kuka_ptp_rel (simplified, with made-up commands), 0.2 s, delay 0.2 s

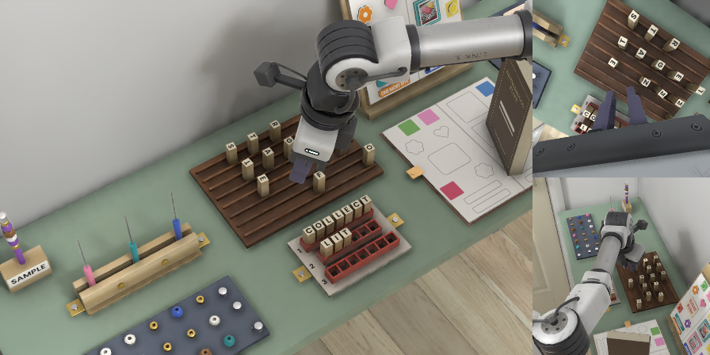R joints 50 103 -90 103 -82 74 20, 779 53 830, 19 13 -97, 56 -83 0, 19. Torso joints 498. Camera 247 573 1769, 46 -40 -79, -67 -74 -2

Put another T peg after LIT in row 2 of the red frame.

PTP_REL {A1 -5.06, A2 0.56, A3 -3.09, A4 -6.28, A5 -3.02, A6 0.74, A7 13.65}
